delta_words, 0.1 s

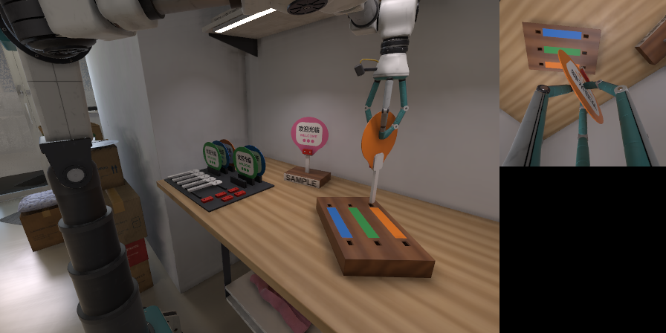R 360 129 631, 0 100 0, 49 0 87, 0, tips 0 -4 198, 6 4 199, -4 3 199. Base. Camera 1209, -1 31 95, 100 4 0

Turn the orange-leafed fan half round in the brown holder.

R left 1 near 1 cw 32 open 21t500516493i478487489m522486489 B500500500
